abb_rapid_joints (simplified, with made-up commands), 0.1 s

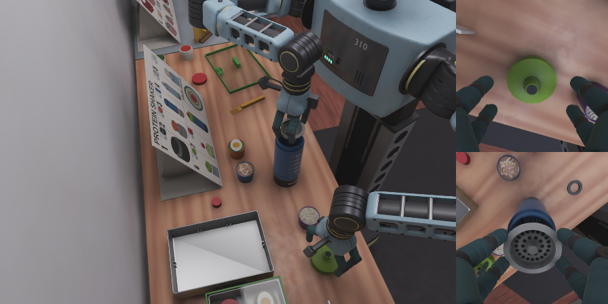R joints 101 14 -85 117 -78 92 76, 311 13 236, 0 0 -100, -89 -46 0, 51, tips 19 -33 131, 19 34 131, -19 35 131, -19 -35 131. L joints 105 73 -126 125 -100 69 -37, 384 272 72, 0 0 -100, 0 -100 0, 83, tips 19 50 131, 19 -50 131, -19 -50 131, -19 50 131. Torso joints 758. Base. Camera 694 421 877, -26 -54 -80, -85 53 -8
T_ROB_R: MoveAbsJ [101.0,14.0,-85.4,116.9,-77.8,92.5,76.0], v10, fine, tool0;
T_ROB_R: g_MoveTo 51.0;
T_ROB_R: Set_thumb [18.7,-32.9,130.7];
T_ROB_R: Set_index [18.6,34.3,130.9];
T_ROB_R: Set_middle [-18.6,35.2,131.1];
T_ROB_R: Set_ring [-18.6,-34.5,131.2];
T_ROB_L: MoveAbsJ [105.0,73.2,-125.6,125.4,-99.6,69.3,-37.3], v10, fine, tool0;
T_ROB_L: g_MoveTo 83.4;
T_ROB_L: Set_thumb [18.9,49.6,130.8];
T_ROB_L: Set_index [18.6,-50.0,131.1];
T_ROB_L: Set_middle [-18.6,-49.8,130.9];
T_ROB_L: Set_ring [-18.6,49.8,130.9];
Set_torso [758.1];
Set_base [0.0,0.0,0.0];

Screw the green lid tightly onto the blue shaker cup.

T_ROB_R: MoveAbsJ [100.0,13.7,-87.6,117.4,-80.2,90.7,76.3], v100, fine, tool0;
T_ROB_R: g_MoveTo 36.3;
T_ROB_R: Set_thumb [18.5,-29.1,130.3];
T_ROB_R: Set_index [18.6,27.6,130.3];
T_ROB_R: Set_middle [-18.6,28.9,130.5];
T_ROB_R: Set_ring [-18.6,-27.5,130.2];
T_ROB_L: MoveAbsJ [99.9,71.4,-125.1,123.4,-102.6,65.9,-36.3], v300, fine, tool0;
T_ROB_L: g_MoveTo 83.9;
T_ROB_L: Set_thumb [18.9,49.7,130.7];
T_ROB_L: Set_index [18.6,-50.3,131.1];
T_ROB_L: Set_middle [-18.6,-50.2,130.9];
T_ROB_L: Set_ring [-18.6,50.2,130.8];
Set_base [-0.2,0.0,0.0];
